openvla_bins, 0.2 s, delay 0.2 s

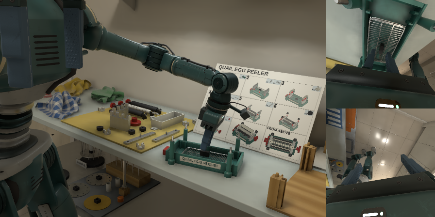R -125 -48 359, -4 96 28, -16 27 -95, 110. L 135 113 1017, -23 91 36, -40 25 -88, 30. Base. Camera 1304, 4 -96 -28

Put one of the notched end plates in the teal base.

128 128 128 128 128 128 255 113 102 151 126 132 126 70 128 128 128
